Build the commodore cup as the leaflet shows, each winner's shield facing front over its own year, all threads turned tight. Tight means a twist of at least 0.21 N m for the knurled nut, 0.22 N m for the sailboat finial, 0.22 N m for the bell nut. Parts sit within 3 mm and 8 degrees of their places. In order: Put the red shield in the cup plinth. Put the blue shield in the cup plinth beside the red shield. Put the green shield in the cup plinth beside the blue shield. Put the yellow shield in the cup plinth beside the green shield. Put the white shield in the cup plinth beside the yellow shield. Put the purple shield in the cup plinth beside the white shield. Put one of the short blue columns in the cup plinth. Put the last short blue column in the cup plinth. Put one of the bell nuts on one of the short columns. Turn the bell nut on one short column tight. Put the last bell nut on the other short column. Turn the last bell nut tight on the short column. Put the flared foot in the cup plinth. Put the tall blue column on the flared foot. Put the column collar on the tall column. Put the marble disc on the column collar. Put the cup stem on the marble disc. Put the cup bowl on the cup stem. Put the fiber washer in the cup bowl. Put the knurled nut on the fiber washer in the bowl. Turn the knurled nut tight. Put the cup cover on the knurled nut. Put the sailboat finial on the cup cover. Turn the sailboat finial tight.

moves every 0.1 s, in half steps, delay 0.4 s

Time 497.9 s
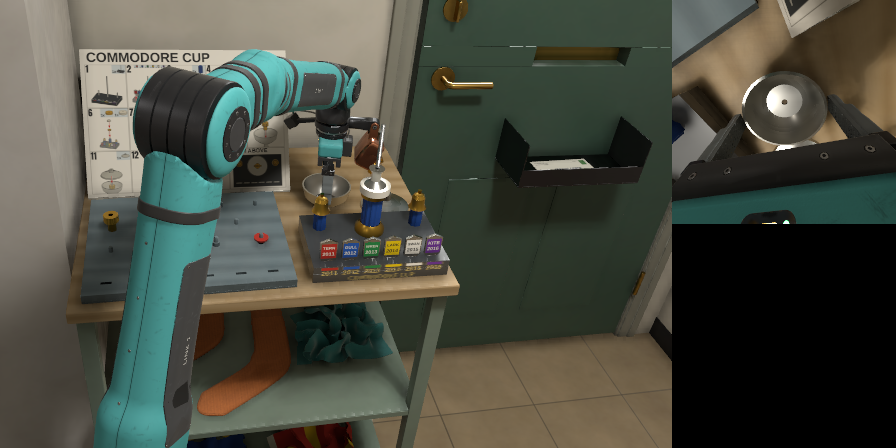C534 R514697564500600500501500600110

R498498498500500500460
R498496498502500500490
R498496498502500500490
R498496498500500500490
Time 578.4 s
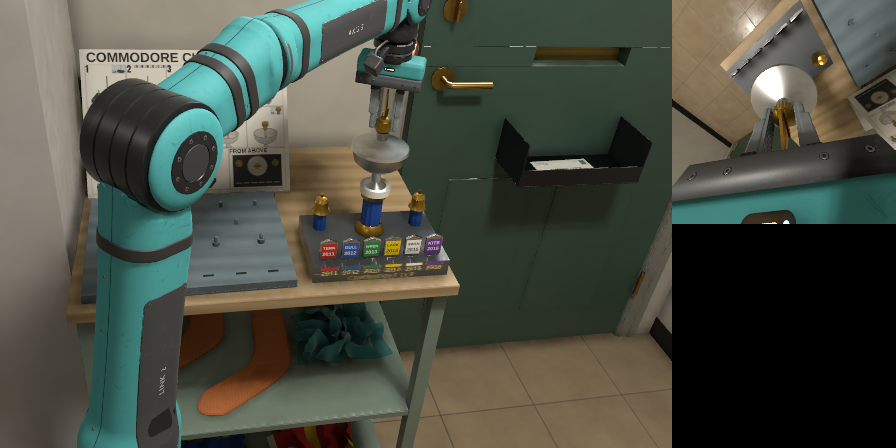C534 R536639527500600500409500541027

R499498497500638500500
R499498497500638500500
R498498498500638500500
R500498498500638500500
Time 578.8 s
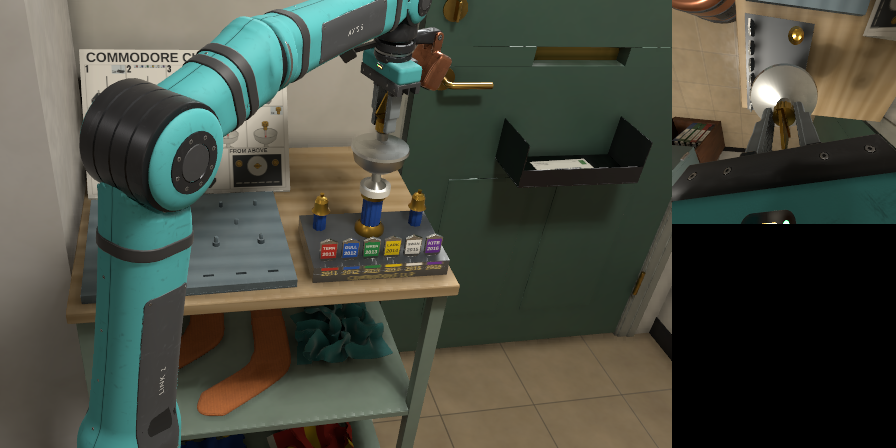C534 R535639527500600500465500594027

R500498498500638500500
R498498496500632500500
R499498496500596500500
hold
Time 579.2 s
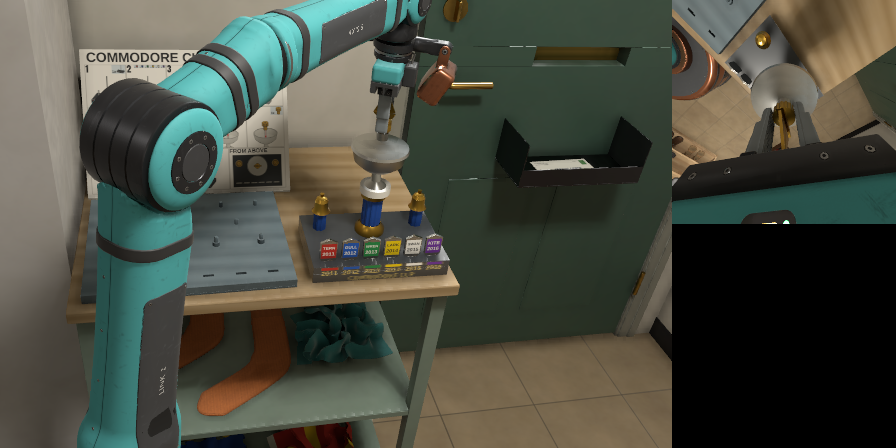C534 R535639528500600500542500591027

hold
hold
hold
hold
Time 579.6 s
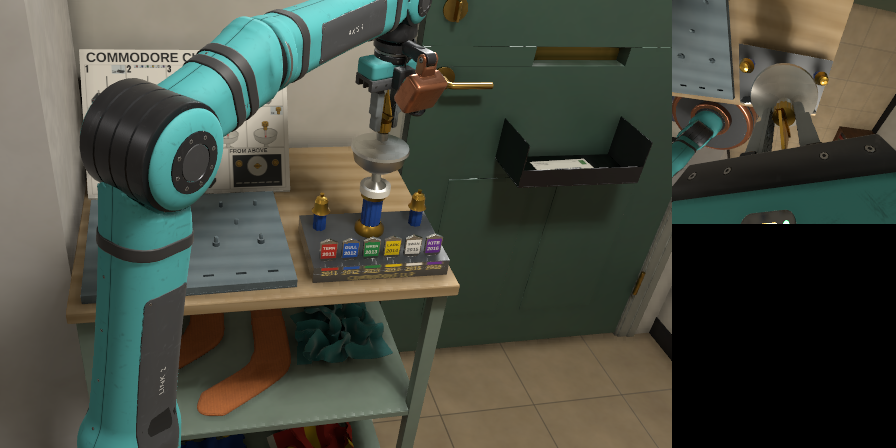C534 R535639528500600500586500551027

R499498497500456500523
R499498497500412500500
R498498496501376498500
R497498497501364498500
R496496498502362499500
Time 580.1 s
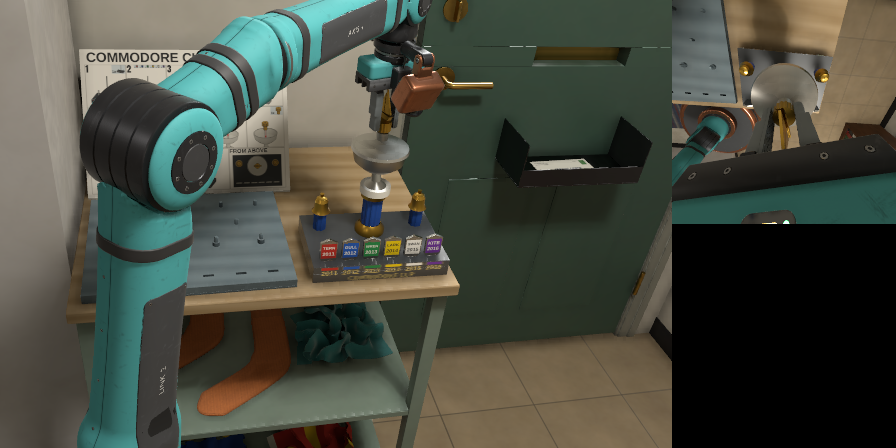C534 R535639528500600500587500550027

R497496499500362500500
R498496499500362500500
R498498498500362498500
R498498498500362498500
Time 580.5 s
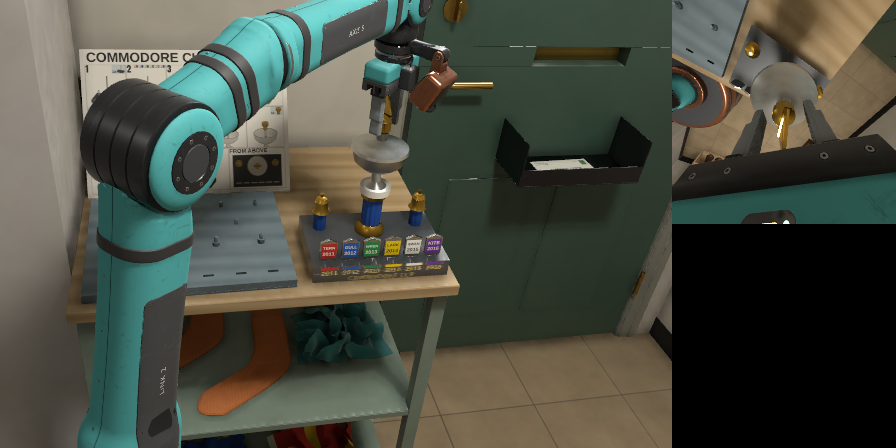C534 R536640527500600500537500593050

R499498497501362498500
R499496497500362500500
R497496497500362500500
R498496497500362500500
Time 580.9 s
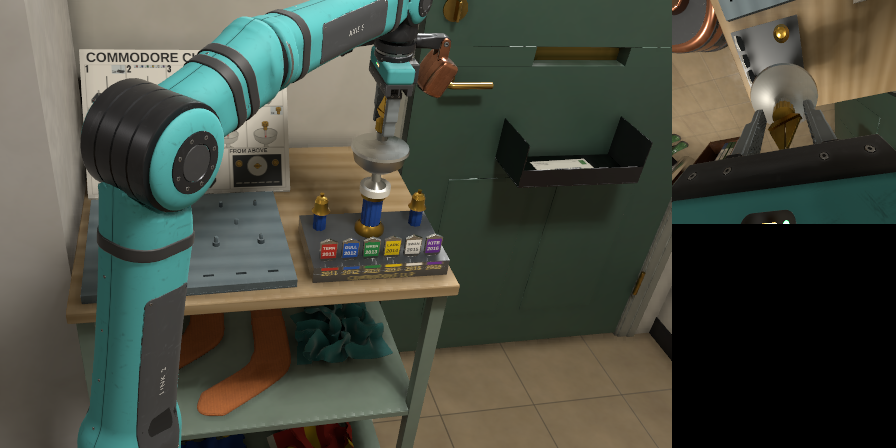C534 R536640528500600500460500592050

R496498497500362500493
R498498499500362500500
R498498498500370500493
R498496498500406500500
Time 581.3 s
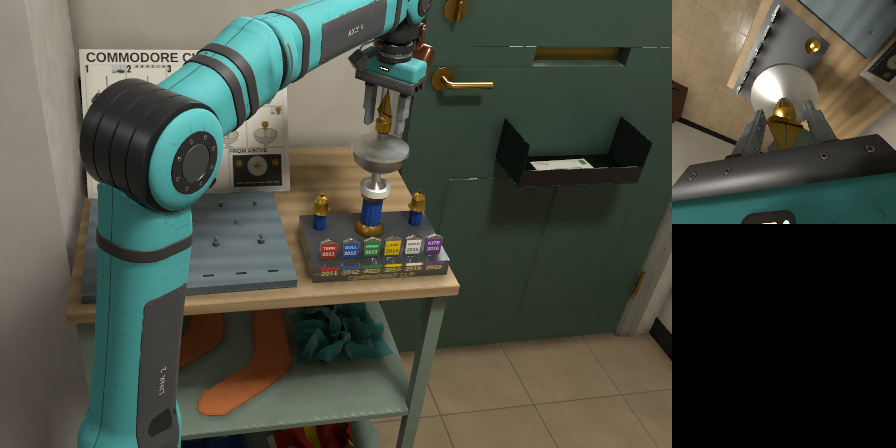C534 R536639527500600500407500536050

R499496497500448500493
hold
R498498499500496500493
hold
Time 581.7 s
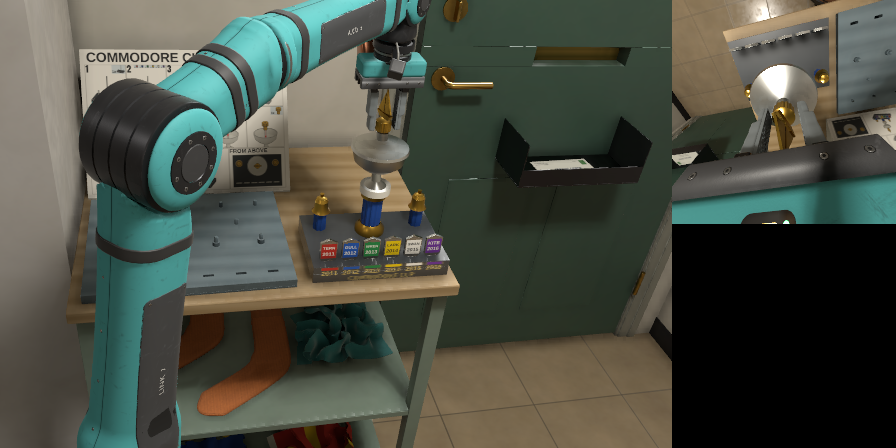C534 R536640527501600500408501460036

R497498498500508500500
R497498498500544500500
R497498498500588500493
R498498499502620501504
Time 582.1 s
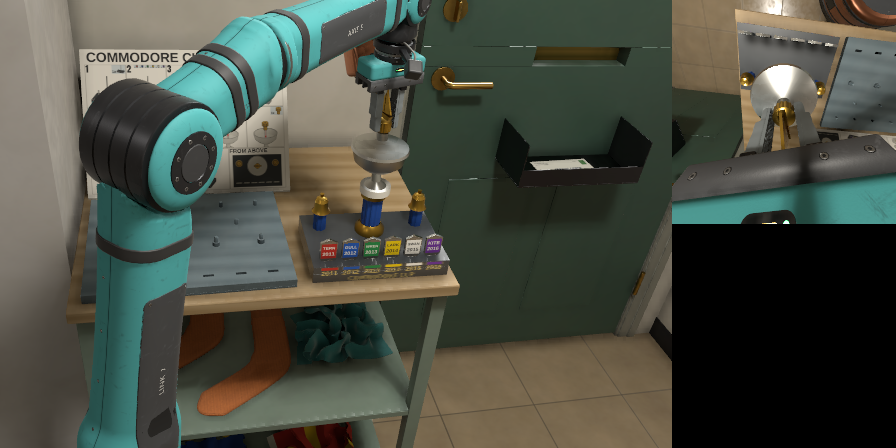C534 R536639527500600500415500447027

R498498499502634501500
R498498498502636500500
R498498498500638500500
R498498498500638500500
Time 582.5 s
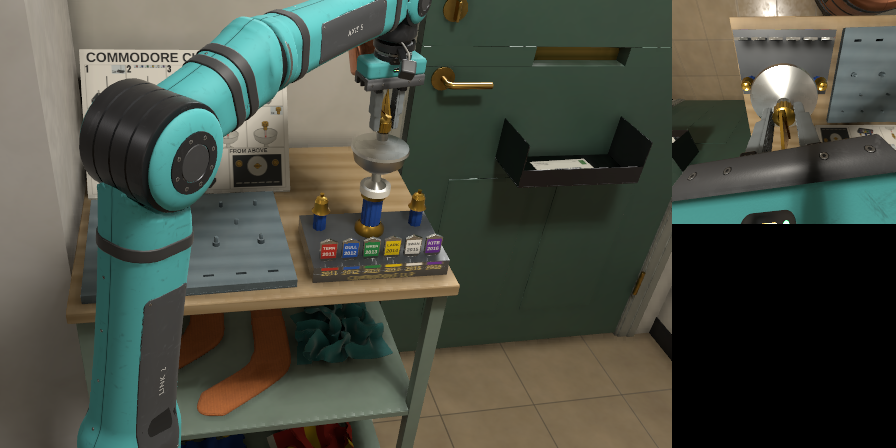C534 R536639527500600500403500474027

R499498498500638500500
R499498498500638500500
R499498499500638500500
R499498497500638500500
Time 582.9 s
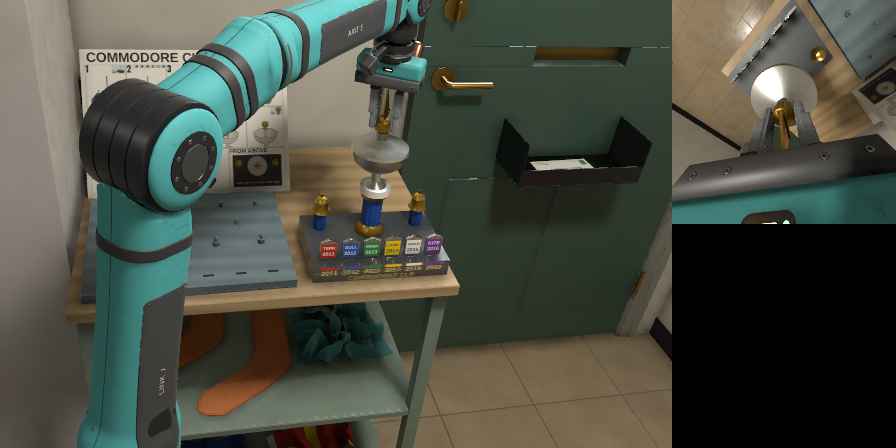C534 R536639527500600500413500550027

R499498497502638501500
R498498498502638500500
R500498498500638500500
R499498496500638500500
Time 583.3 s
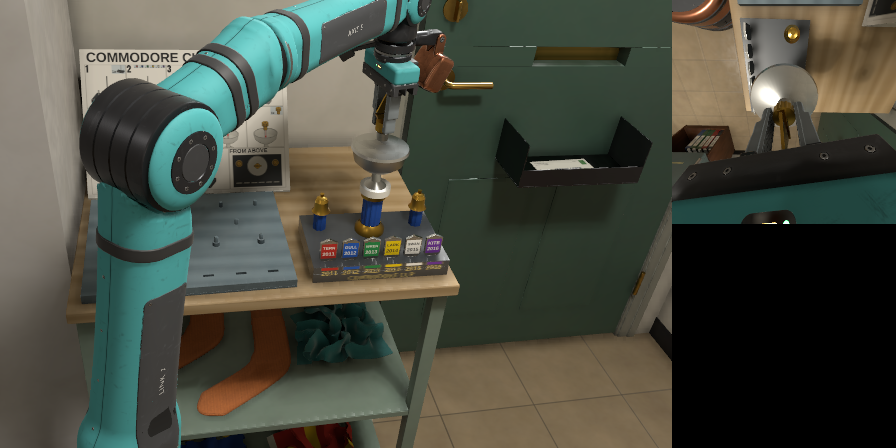C534 R535640527500600500475500597027

R498498496500632500500
R499498496500596500500
R498498496500544500523
R498498496500474500500
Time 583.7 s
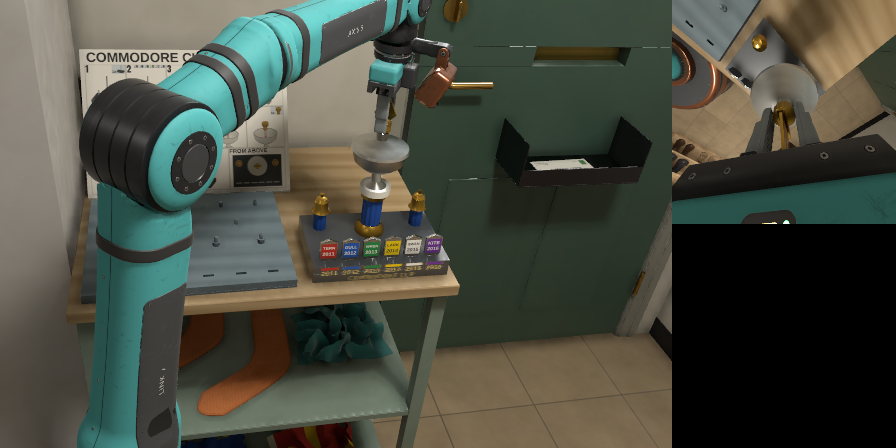C534 R535640528500600500551500586027

R498498496500418500500
R498496499500380500500
R498496499500366500500
R499496498500362497500
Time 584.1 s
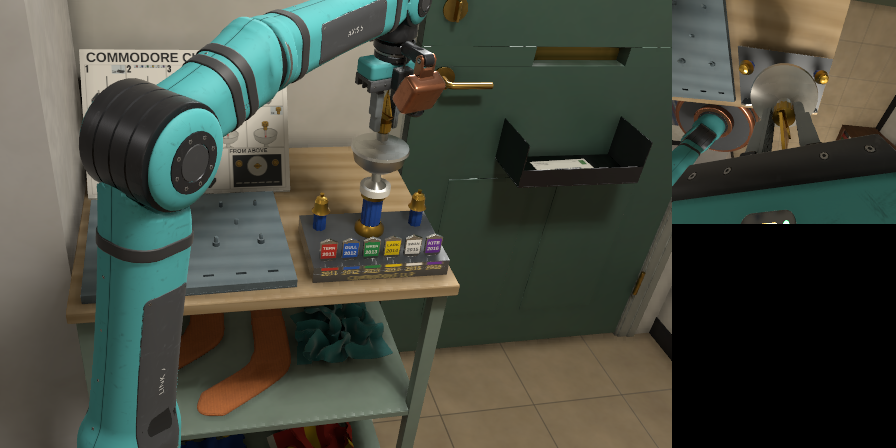C534 R536640528500600500586500552040

R498498496501362497500
R498498499501362498500
R498498498500362500500
R498496498500362500500
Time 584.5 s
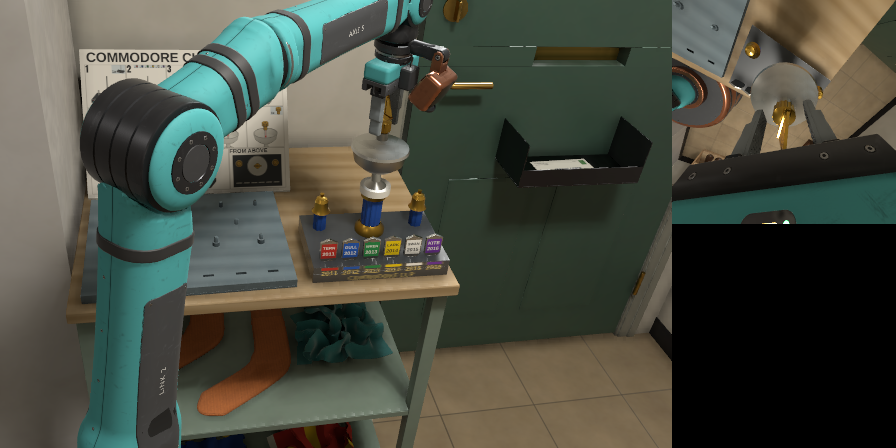C534 R536640527499600500537500593050

R497496497500362500500
R497496498500362500500
R497498497500362500500
R499498498500362500500
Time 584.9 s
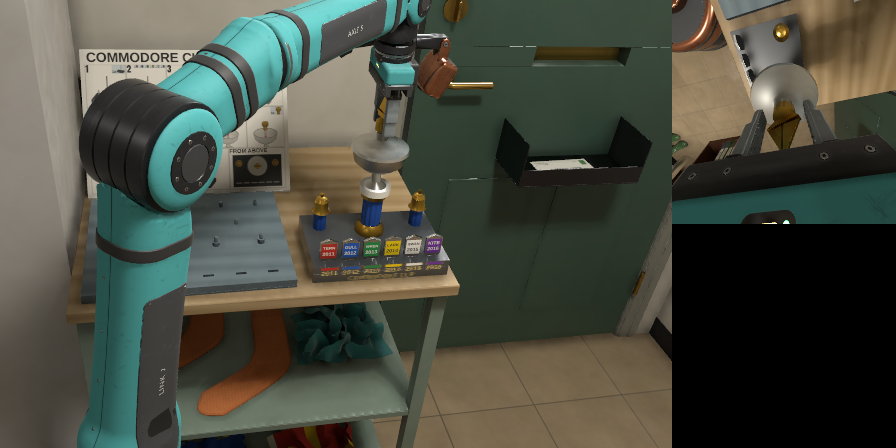C534 R536640527500600500460500592050

R499498498500362500493
R498496499500362500500
R498496498500370500493
R498498498500406500500
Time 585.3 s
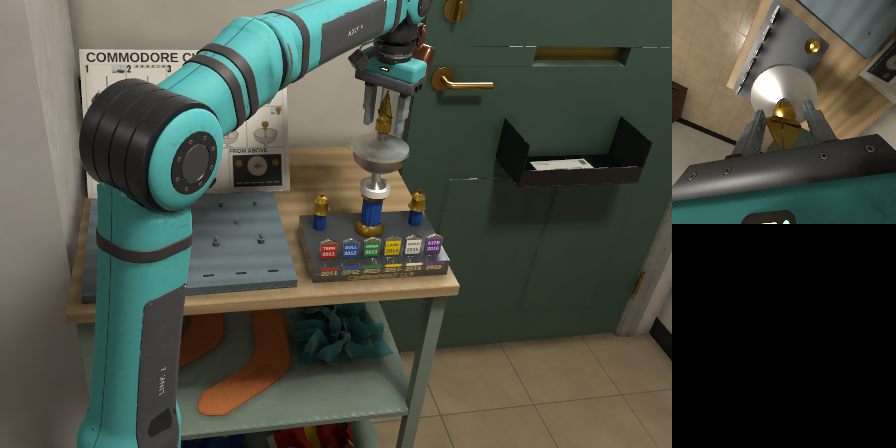C534 R536640527500600500407500536050

R499498497500448500497
hold
hold
hold
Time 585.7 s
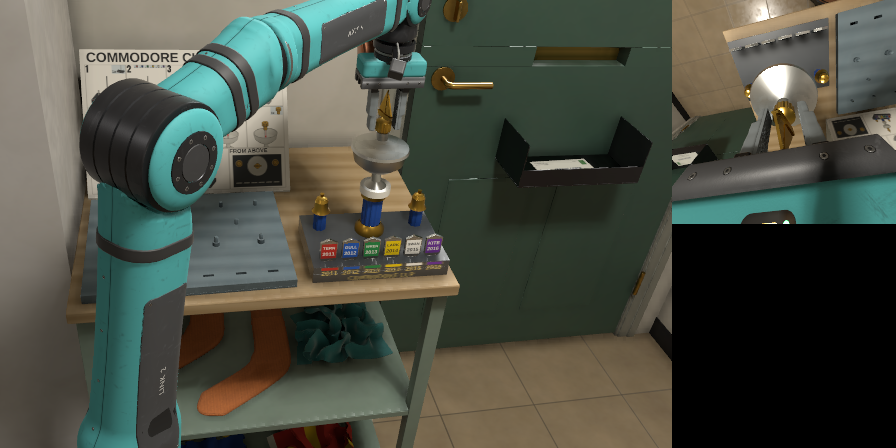C534 R536640527500600500408500460036

hold
R497496498500500500493
hold
R497496498500500500493
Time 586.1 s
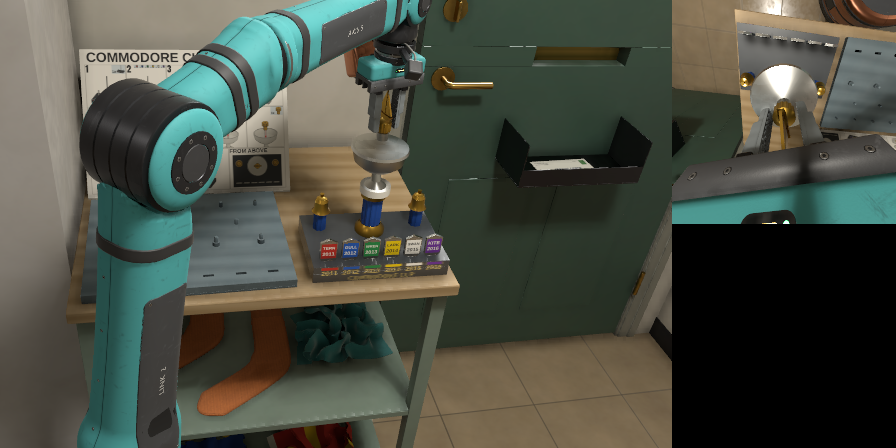C534 R536640527500600500415500447033

hold
R498496499500500500493
R498496499500500500504
R498496499502524501500
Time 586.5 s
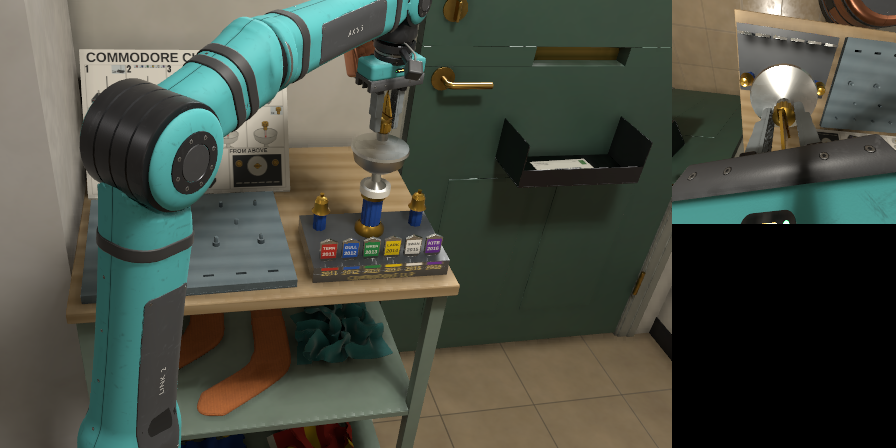C534 R536640527500600500415500448027

R497496498502566501500
R497498498500606500500
R498498499500628500500
R498498499500636500500
R498496498500638500500
R498496498500638500500
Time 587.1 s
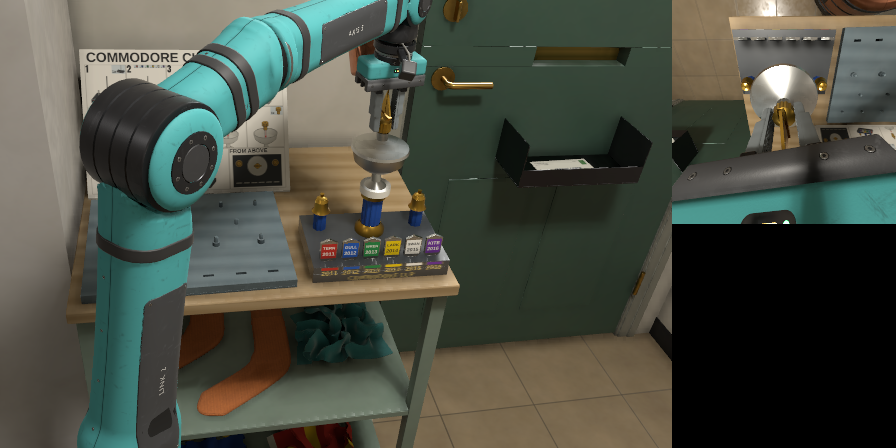C534 R536640527500600500403500474027

R497496499500638500500
R499498498500638500500
R499498498500638500500
R498498499500638500500
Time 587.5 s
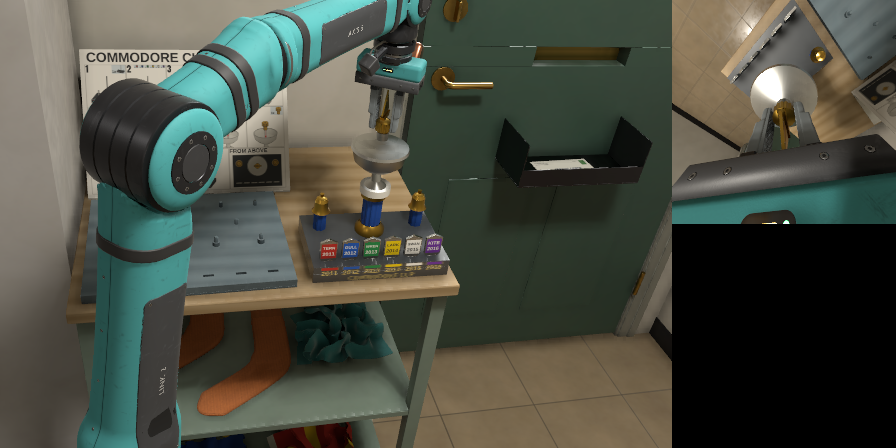C534 R535640527500600500413500550027

R499498497500638500500
R499498498500638500500
R500498498500638500500
R500498498500638500500
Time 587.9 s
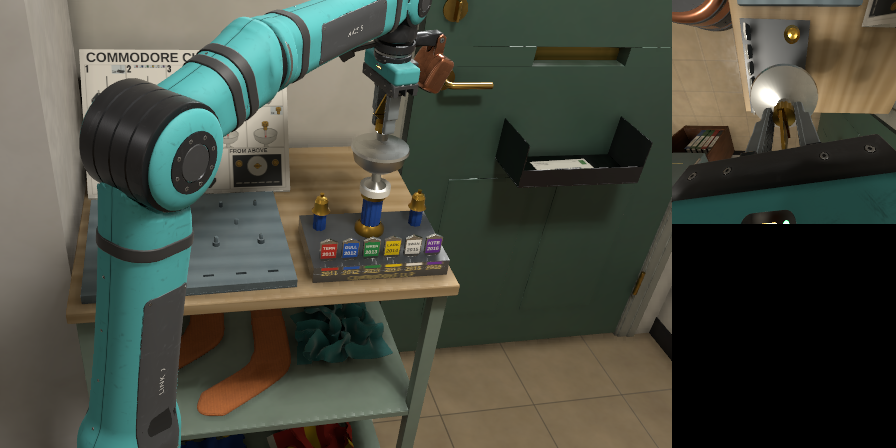C534 R535640527500600500474500597027

R499498496500640500500
R498496497500616500500
R499496496500574500500
R498496496500508500523
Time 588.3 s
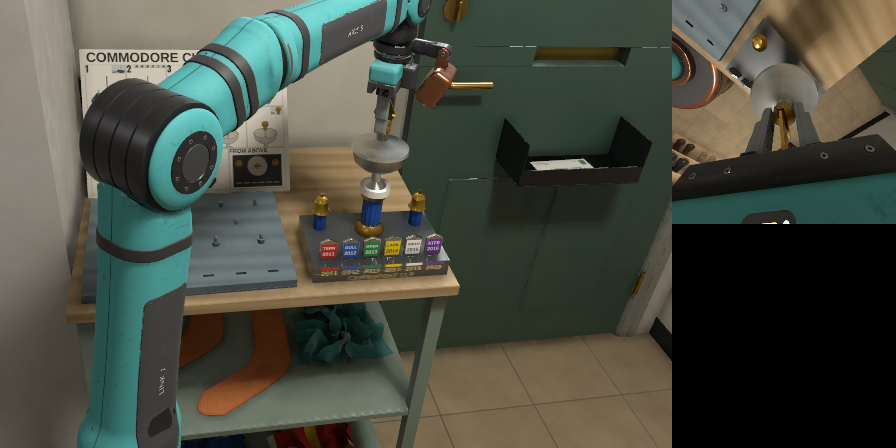C534 R535640528500600500551500586027

R498496496500444500500
R499496497500396500500
R498498499500372500500
R499498499501364499500
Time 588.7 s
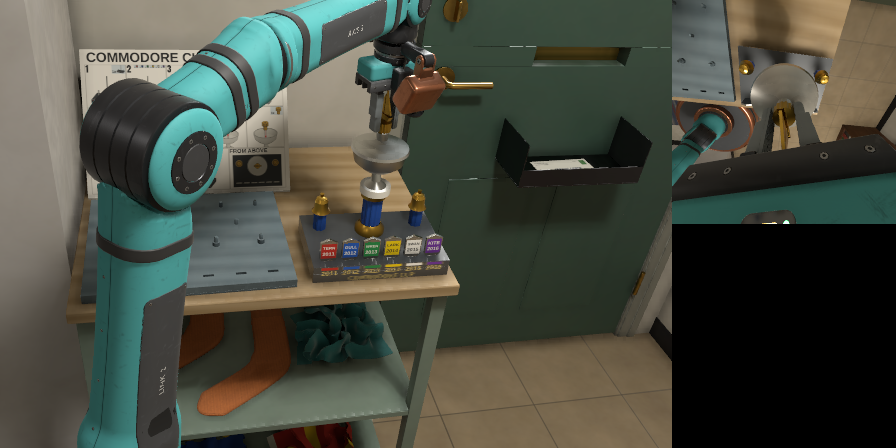C534 R536640528500600500586500551033

R498498497502364499500
R497498497502364499500
R498498498500364500500
R498498498500364498500
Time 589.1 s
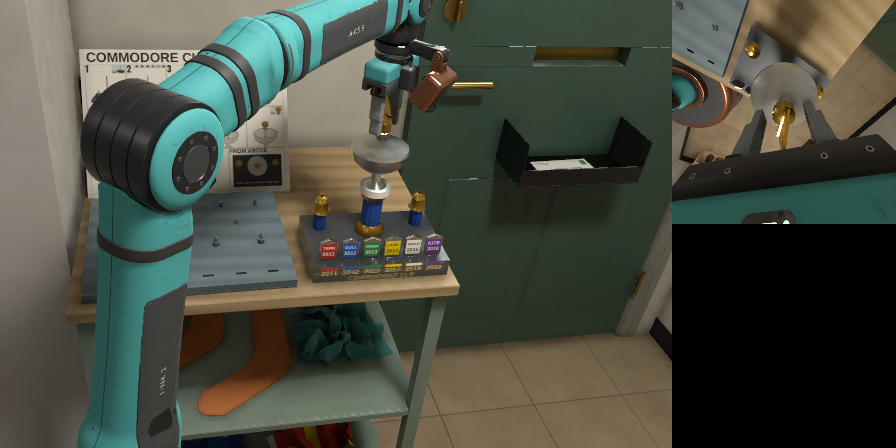C534 R536640527500600500538500593050

R498496498500364498500
R497496497501364498500
R497496498500364500500
R499498499500364500500
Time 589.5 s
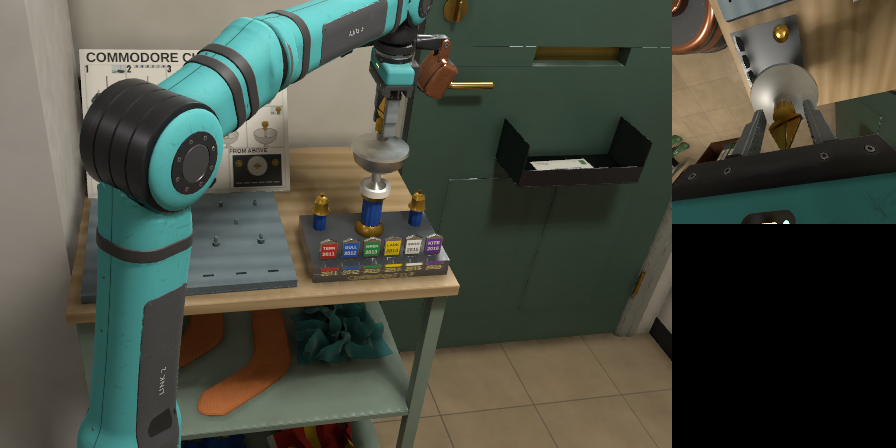C534 R536640527500600500461500592050

R499498498500364500500
R499498498500364500493
R498496498500364500500
R498496498500386500493
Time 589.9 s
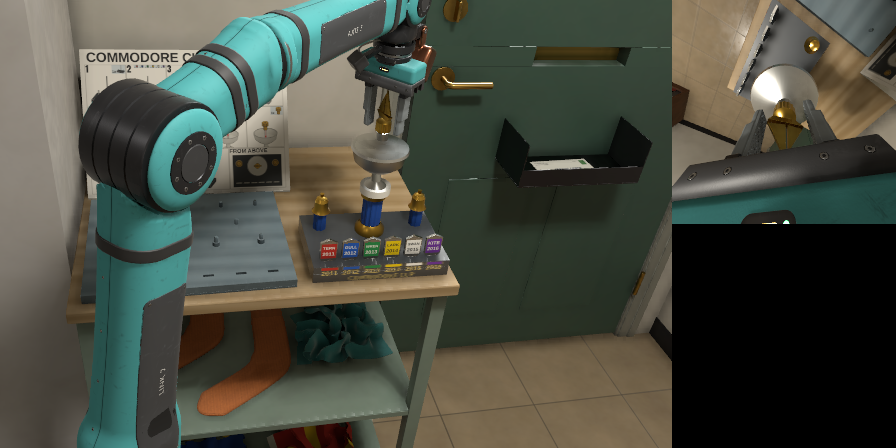C534 R536640527500600500408500538050

R498496498500428500500
R497498497500468500493
R496498498
R497498498500498500493
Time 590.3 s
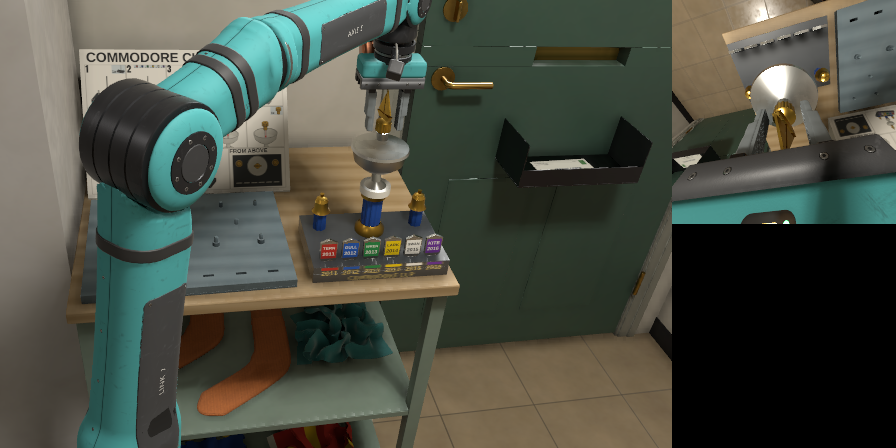C534 R536640527500600500407500464037

hold
R498496499500500500493
hold
R498496499500524500500
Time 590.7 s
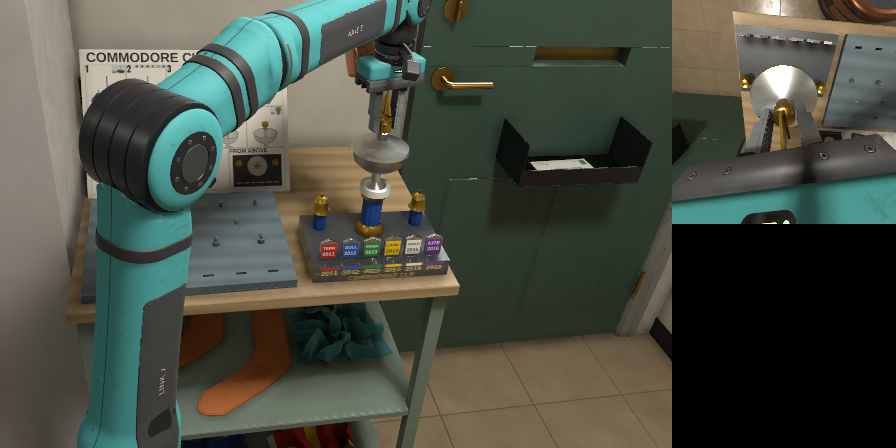C534 R536640527500600500413500451027

R498496499500566500500
R496496498500606500500
R498498499500628500500
R498498500502634500500
R498498498502636500500
R498498498502636500500
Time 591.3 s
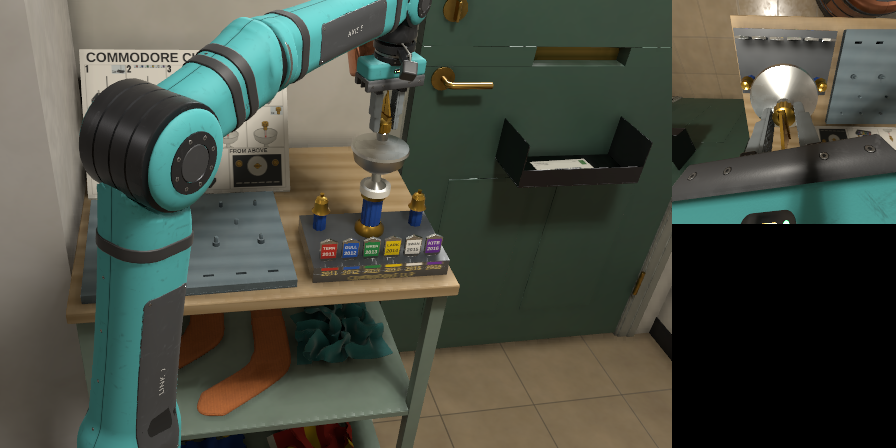C534 R536640527500600500405500469027

R497496499500636500500
R499496498500636500500
R499496499501636501500
R498496499502638501500
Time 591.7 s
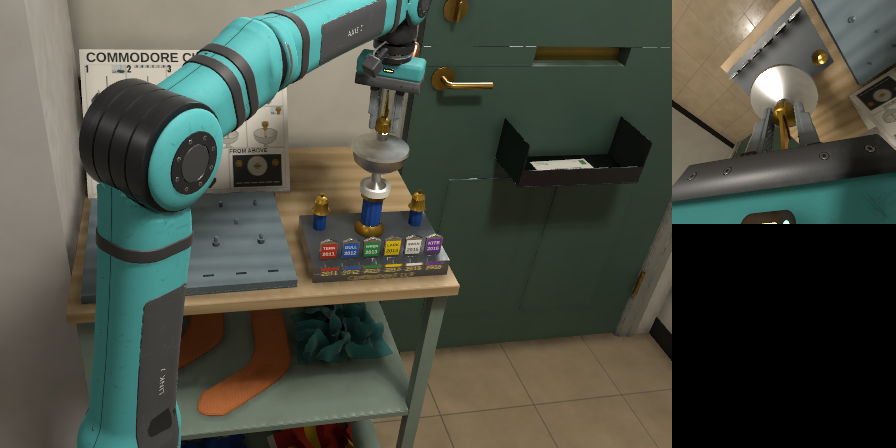C534 R536640527500600500410500543027

R499496497500638500500
R499498498500638500500
R500498498500636500500
R500498498500636500500
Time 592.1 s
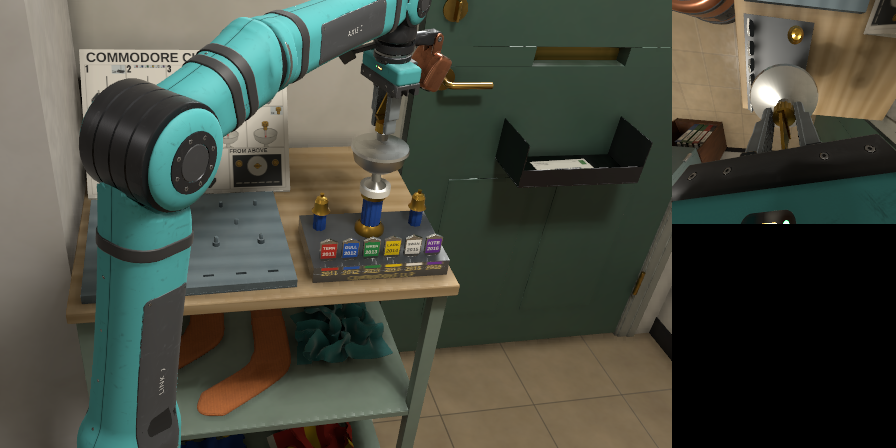C534 R535640527500600500467500594027

R499498496500636500500
R498498497500614500500
R499498496500572500500
hold
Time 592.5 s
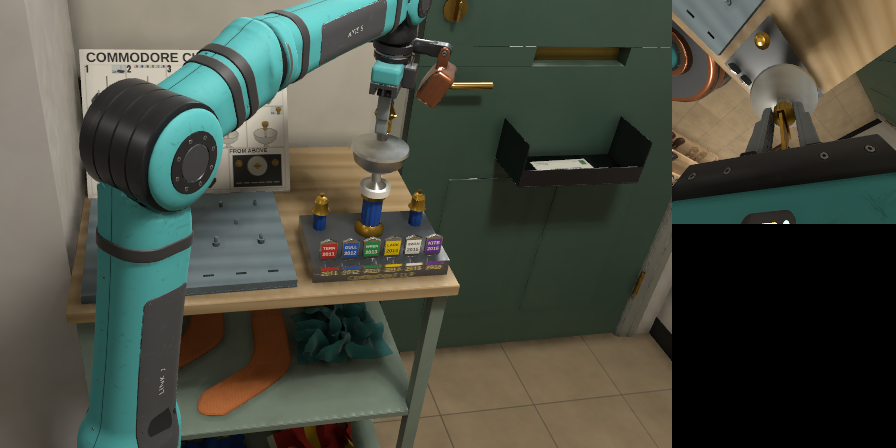C534 R535640528500600500543500590027

hold
hold
hold
R499496497500456500523
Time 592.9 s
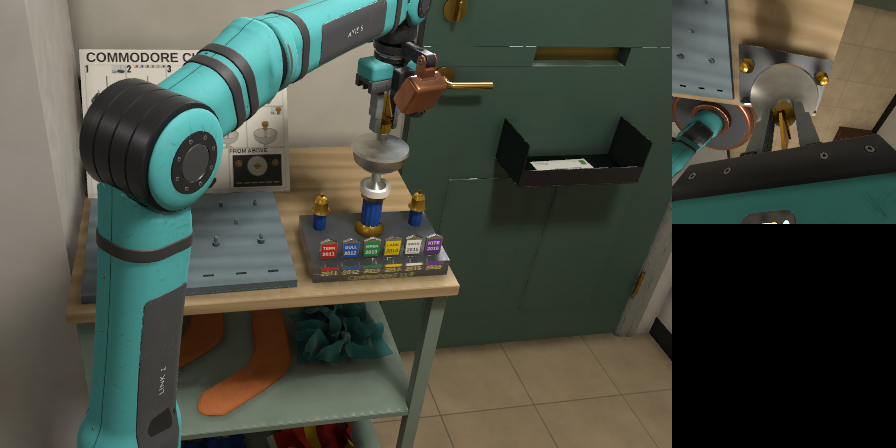C534 R535640528500600500586500551027

R499496497500412500500
R498498496500376500500
R497498497500364500500
R497498497502362499500
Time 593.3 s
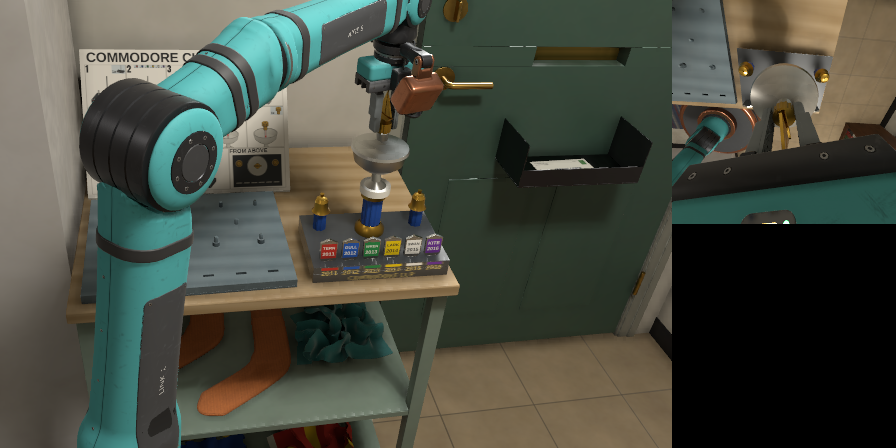C534 R535640528500600500587500549027

R499496498502362499500
R498496499502362499500
R498498498500362498500
R498498498500362498500
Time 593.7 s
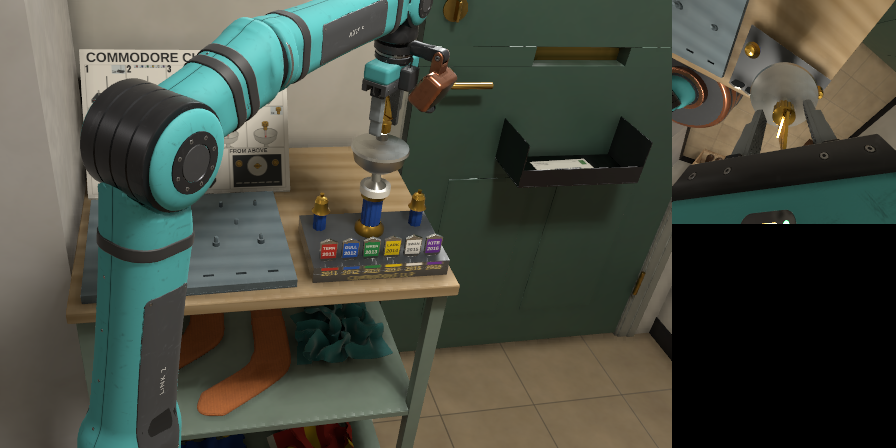C534 R536640527500600500547500588050

R499498497501364498500
R497496498500364500500
R497496497500364500500
R498496497500362500500
